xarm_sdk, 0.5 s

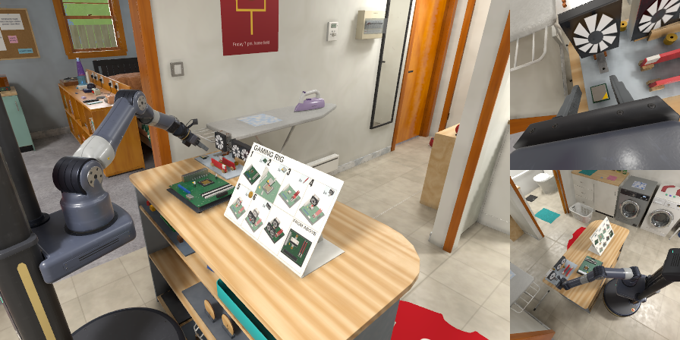R 774 241 74, 70 -16 -70, -23 -97 0, 56. Base. Camera -281 -1003 666, 70 58 -42, 64 -77 -2
arm.set_servo_cartesian([773.8, 240.9, 73.8, -179.7, -45.5, -13.3])
arm.set_gripper_position(435)
base.move(0.0, 0.0, 0.0)

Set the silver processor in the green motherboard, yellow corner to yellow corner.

arm.set_servo_cartesian([775.7, 239.2, 33.4, -179.8, -45.9, -13.4])
